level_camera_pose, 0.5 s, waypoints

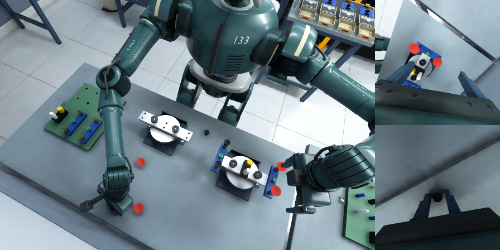R -209 739 57, -25 93 -27, -76 -1 65, 35. L 310 541 97, 1 100 1, -11 1 -99, 110. Base. Camera 757, 5 89 46, 100 -6 0
R448685264475593473424499565035 L578635274501600501489501401110 B500500500

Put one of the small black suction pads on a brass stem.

R448685264475593473424499565010
